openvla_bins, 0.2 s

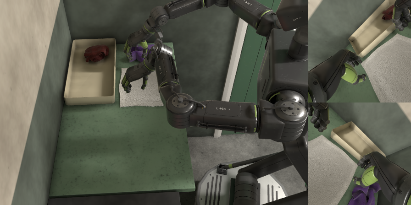R -78 -212 1554, 0 67 74, -99 12 -11, 40, tips 15 19 124, 21 75 125, 4 75 125, -12 75 122, -28 77 109. L -75 -68 1420, 0 68 73, 100 5 -5, 40, tips 15 -20 125, 21 -75 126, 4 -74 126, -12 -75 122, -28 -77 109. Base. Camera 1959, 0 -68 -74

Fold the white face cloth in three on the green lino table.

128 136 137 128 127 129 106 128 128 128 128 128 128 128 128 128 128 128 128 128 128 128 129 136 137 128 127 129 106 128 128 128 128 128 128 128 128 128 128 128 128 128 128 128 128 128 128
